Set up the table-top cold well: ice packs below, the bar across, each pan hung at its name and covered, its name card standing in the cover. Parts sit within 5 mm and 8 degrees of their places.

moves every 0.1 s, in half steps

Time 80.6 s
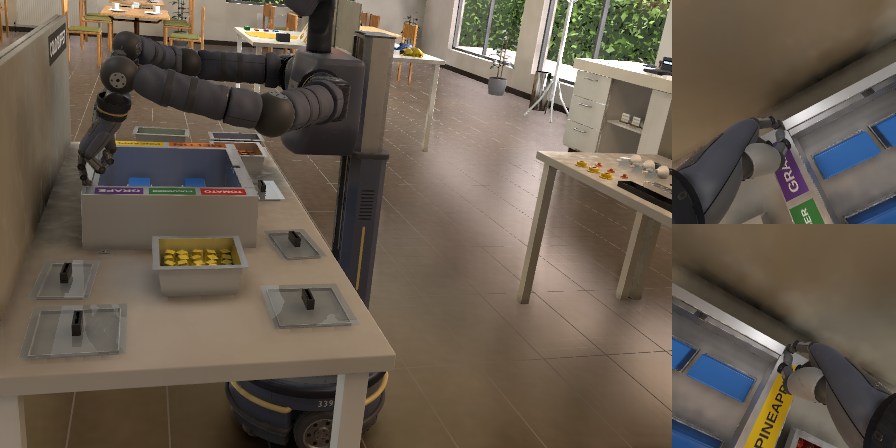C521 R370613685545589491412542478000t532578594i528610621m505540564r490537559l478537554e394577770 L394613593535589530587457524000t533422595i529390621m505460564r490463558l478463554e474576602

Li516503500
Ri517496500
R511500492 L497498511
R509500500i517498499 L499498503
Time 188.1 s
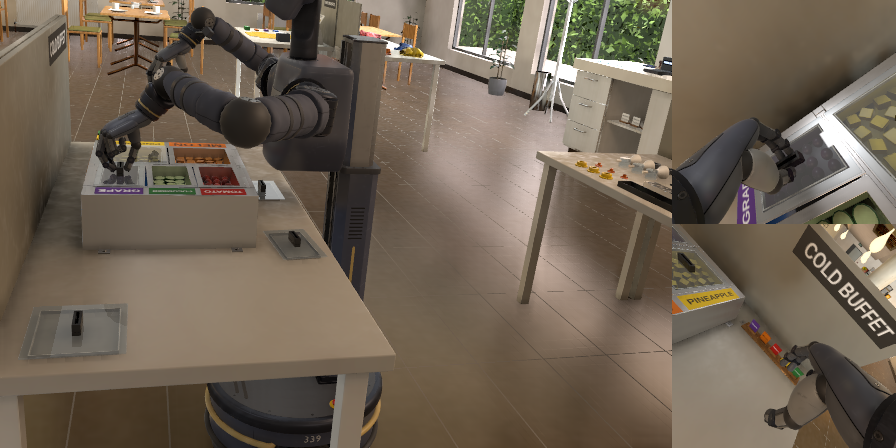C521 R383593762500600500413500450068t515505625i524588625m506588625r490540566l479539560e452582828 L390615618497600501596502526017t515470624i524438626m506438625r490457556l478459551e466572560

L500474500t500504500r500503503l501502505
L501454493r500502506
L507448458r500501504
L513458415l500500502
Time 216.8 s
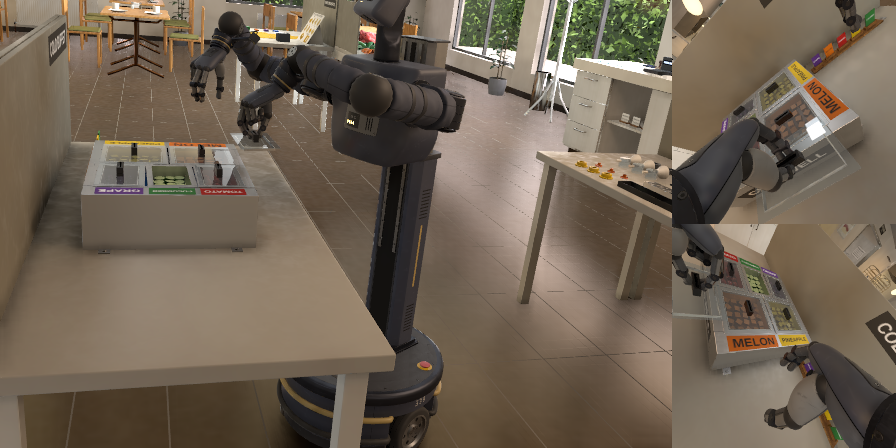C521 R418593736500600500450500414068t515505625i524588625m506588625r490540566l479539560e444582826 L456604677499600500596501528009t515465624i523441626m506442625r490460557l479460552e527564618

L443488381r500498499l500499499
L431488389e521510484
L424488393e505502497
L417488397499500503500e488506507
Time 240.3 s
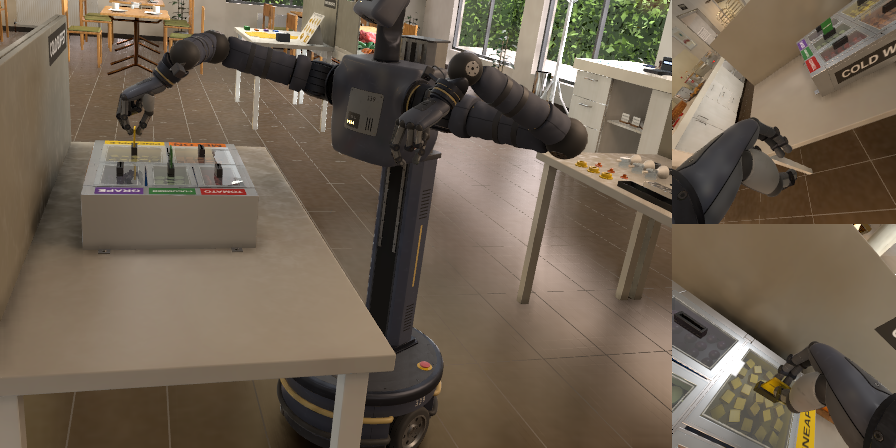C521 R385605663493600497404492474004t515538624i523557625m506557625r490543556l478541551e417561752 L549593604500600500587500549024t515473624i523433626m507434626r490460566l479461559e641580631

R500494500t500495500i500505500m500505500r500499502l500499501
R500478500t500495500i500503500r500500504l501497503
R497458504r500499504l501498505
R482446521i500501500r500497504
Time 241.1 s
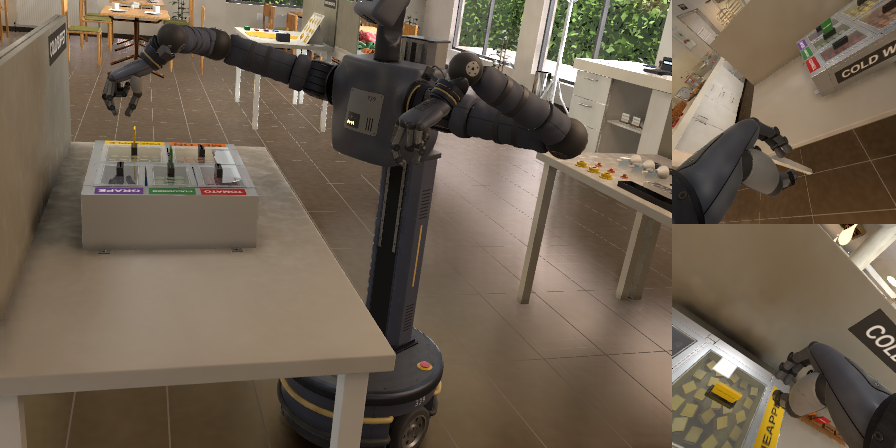C521 R371598678491600497404490474014t515533624i523562625m506562625r490540565l478539557e417560763 L549593604500600500587500549024t515473624i523433626m507434626r490460566l479461559e641580631

R419554589r500500501e497532574
R422560587499500503500l500500502e500536568
R423564585500502504500e504538562
R426568581l500500501e505536552
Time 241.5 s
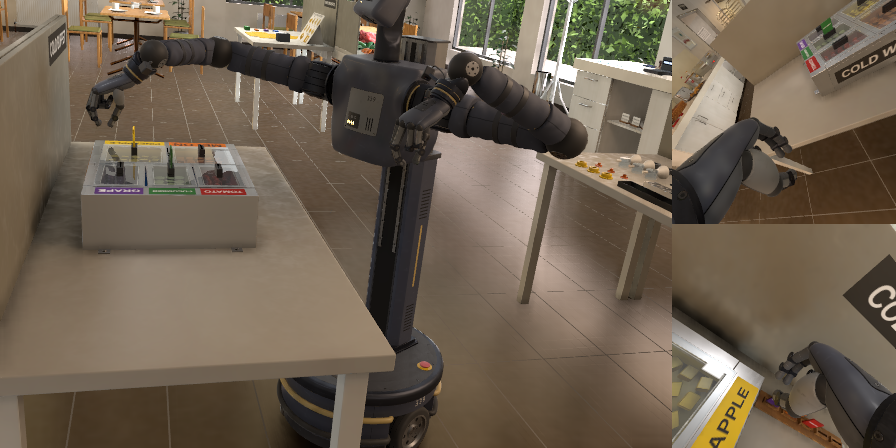C521 R354611697488599497404488474014t515533624i523562625m506562625r490540566l478539559e417567778 L549593604500600500587500549024t515473624i523433626m507434626r490460566l479461559e641580631

R430570576499500503500e505532543
R446572561499500503500e505526531
R465568541499500503500 Le500498500
R483554518
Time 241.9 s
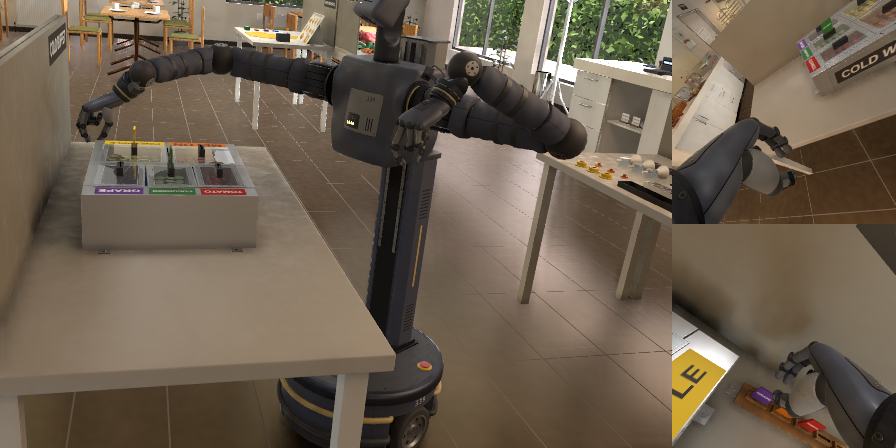C521 R344626709487599497404487474014t515533624i523562625m506562625r490540566l478539559e418573785 L549593604500600500587500549024t515473624i523433626m507434626r490460566l479461559e640580631

R494536506
R500520500
hold
hold
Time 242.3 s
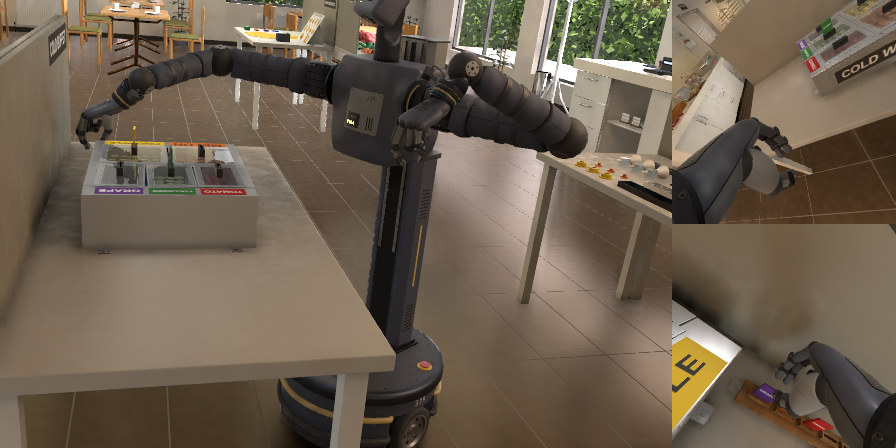C521 R344630709487599497404486474014t515533624i523562625m506562625r490540566l478539559e417574785 L549593604500600500587500549024t515473624i523433626m507434626r490460566l479461559e641579631

hold
hold
hold
hold
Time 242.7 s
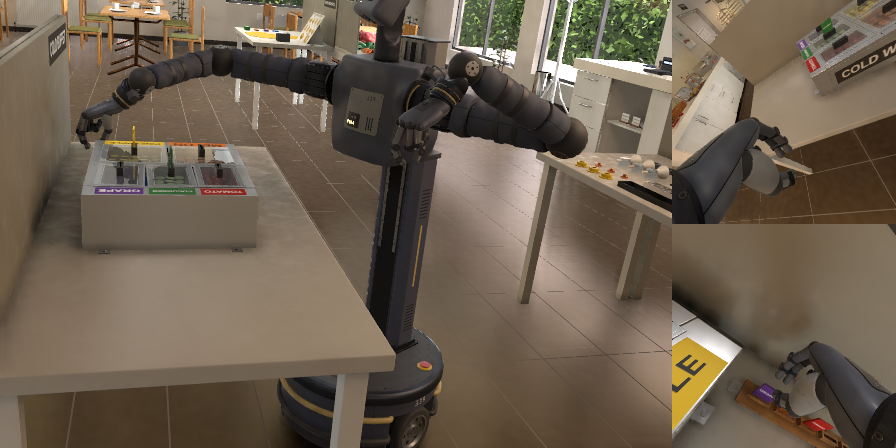C521 R344630709487599497404486474014t515533624i523562625m506562625r490540566l478539559e417574784 L549593604500600500587500549024t515473624i523433626m507434626r490460566l479461559e641579631

hold
R500506500
R500514500498502501500
R500524500
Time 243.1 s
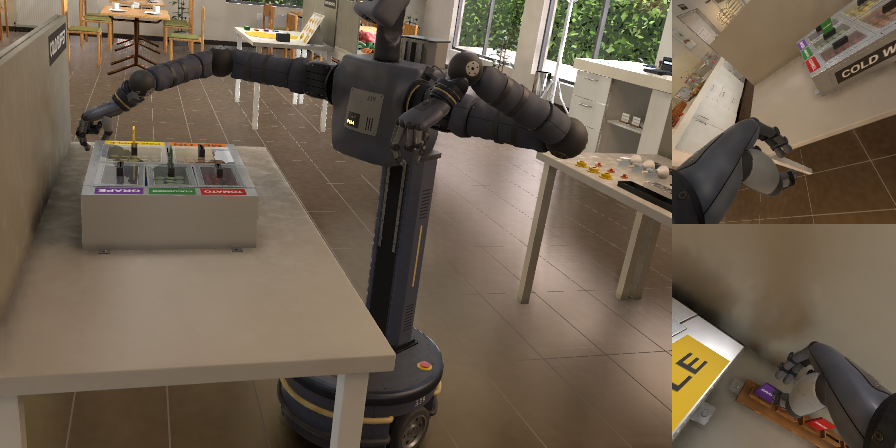C521 R344632709486599496404486475014t515533624i523562625m506562625r490540566l478539559e417575784 L549593604500600500587500549024t515473624i523433626m507434626r490460566l479461559e641579631

R500528500
R500526500
R500520500
hold
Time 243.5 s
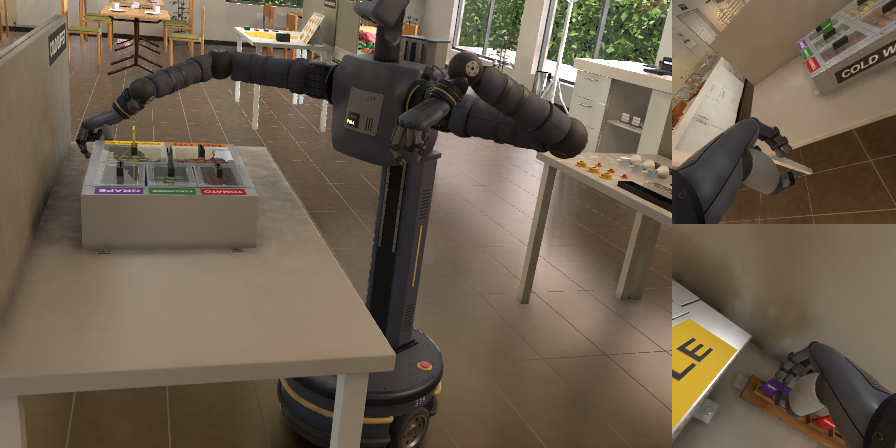C521 R344637709486599496404486475014t515533624i523562625m506562625r490540566l478539559e417577784 L549593604500600500587500549024t515473624i523433626m507434626r490460566l479461559e641579631

hold
hold
R500500500t500504500i500496500m500495500
R500502500
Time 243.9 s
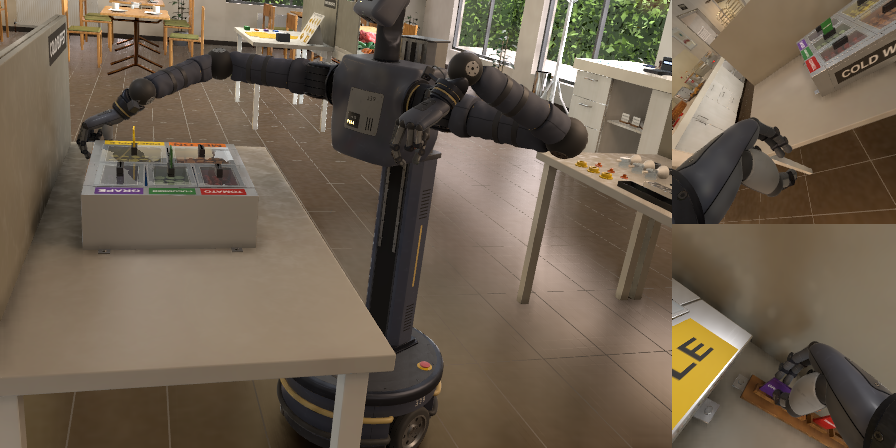C521 R344637709486599496404486475010t515534624i523560625m506559625r490540566l478539559e417577784 L549593604500600500587500549024t515473624i523433626m507434626r490460566l479461559e641579631

Rt500504500i500496500m500495500
Rt500504500i500496500m500495500
Rt500504500i500496500m500495500
R500500500t500504500i500495500m500495500
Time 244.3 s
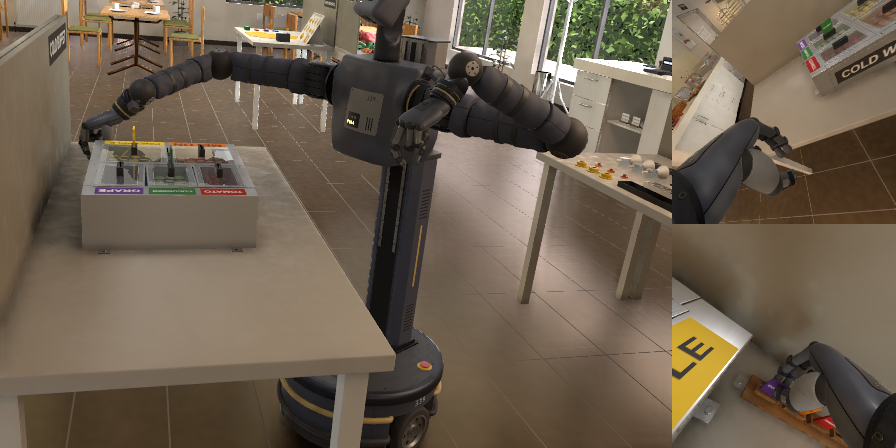C521 R344637709486599496404486475002t515538625i523555625m506554626r490540566l478539559e417577784 L549593604500600500587500549024t515473624i523433626m507434626r490460566l479461559e641579631

Rt500499500i500495500m500500499
R500498500t501504499i500499500m500498499
R500480500t501510496i499498498m500495497r500500498l501500499
R500454500t502516495i499496498m500493497r500500497l501500497
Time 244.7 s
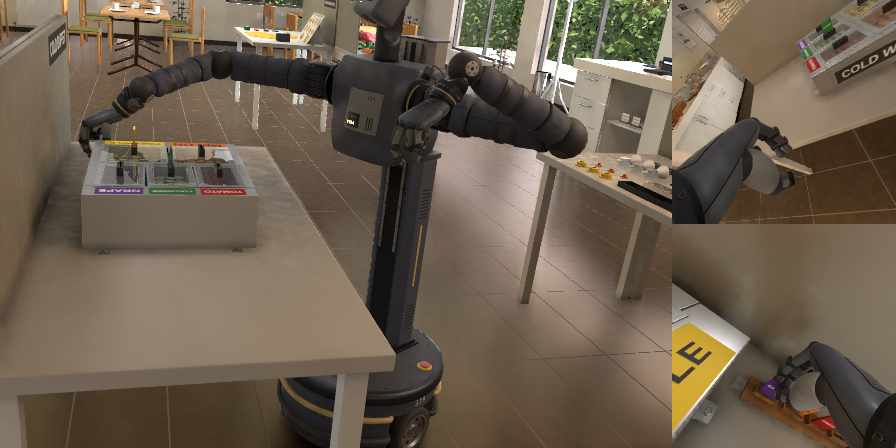C521 R344634709486599496404486475000t515539624i524554625m506553626r490540565l479539559e417577784 L549593604500600500587500549024t515473624i523433626m507434626r490460566l479461559e641579631

R503418496t502515494i499494497m500493496
R507394487t501514495r500500497l501500497
R517384468i498493497m499492496r500500497
R528386446502500499500l501501498e497458465
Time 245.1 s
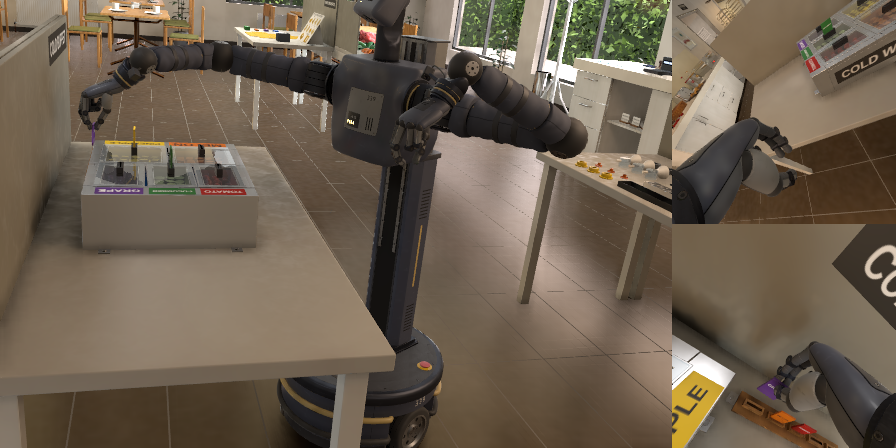C521 R346612704486599496404486475000t515539624i524554625m507553625r490540561l479539555e417571783 L549593604500600500587500549024t515473624i523433626m507434626r490460566l479461559e641579631

R540400422r500500497l500500498e495454444
R549418405502500499500e496458429
R554438394501500497500m499493497r500501497l500500498e498464417
R557452387e502464403
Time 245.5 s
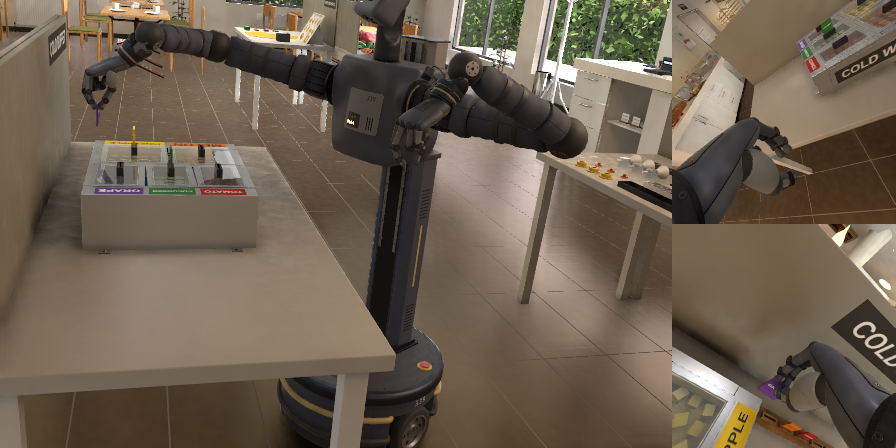C521 R357595683488599496404487475000t515539624i523554625m507553625r490540558l479539553e416562769 L549593604500600500587500549024t515473624i523433626m507434626r490460566l479461559e641579631

R560466384501500497500e508470398
R561476381r500501498l500501499e515476392
R561482381e521482391
R563488380e530486391
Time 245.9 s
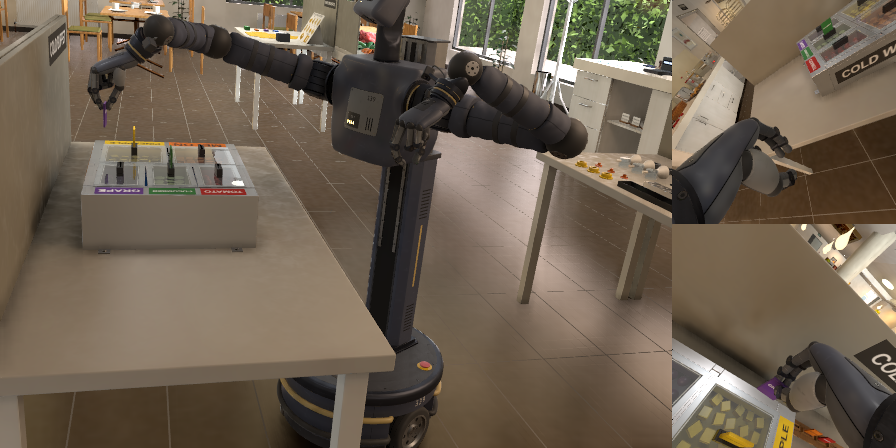C521 R369590658489599497404488475000t515539624i523554625m506553625r490542556l479540551e419557746 L549593604500600500587500549024t515473624i523433626m507434626r490460566l479461559e641579631

R563492380501500497500r499502499l500501499e541492382
R562494378e554498380
R561500381e563506377
R560506384500500500500e579510378
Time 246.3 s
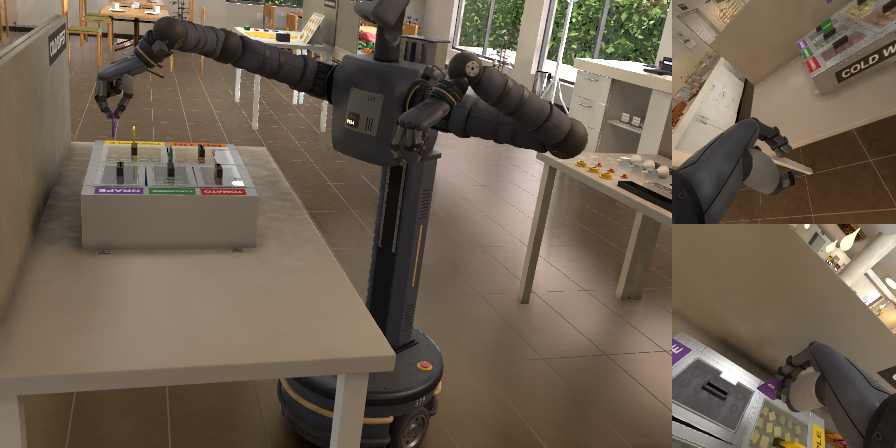C521 R383590632491600498404490475000t515539624i523554625m506553625r490543556l478541551e430556720 L549593604500600500587500549024t515473624i523433626m507434626r490460566l479461559e641579631

R552516402
R541526424499500498500
R522530456
R507530483
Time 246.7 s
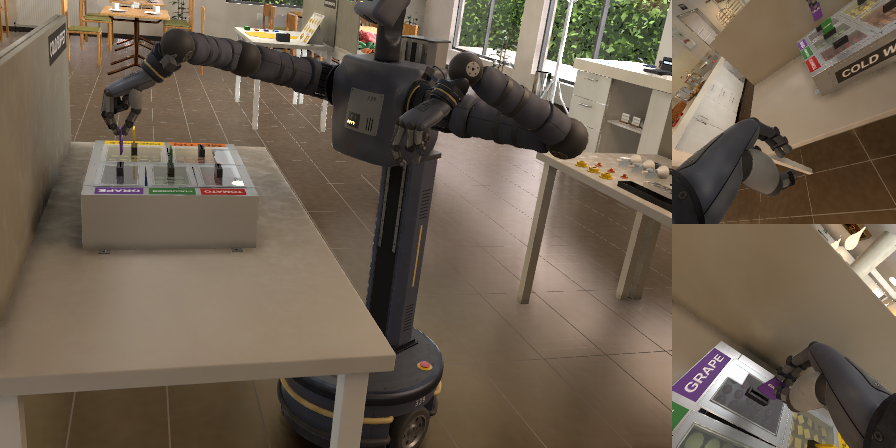C521 R390596617492600498404492475000t515539624i523554625m506553625r490543556l478541551e445561701 L549593604500600500587500549024t515473624i523433626m507434626r490460566l479461559e641579631

R497520499
R498512501
R498504501
R500502500
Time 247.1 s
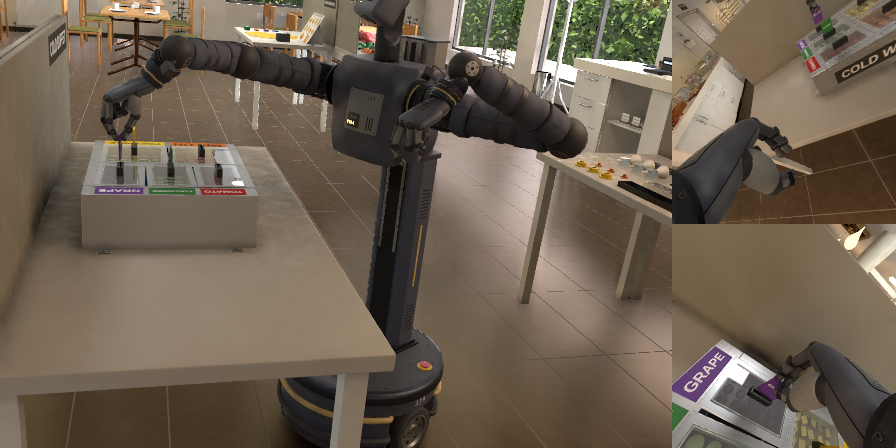C521 R390598617492600498404491475000t515539624i523554625m506553625r490543556l478541551e445562701 L549593604500600500587500549024t515473624i523433626m507434626r490460566l479461559e641579631

hold
hold
hold
hold
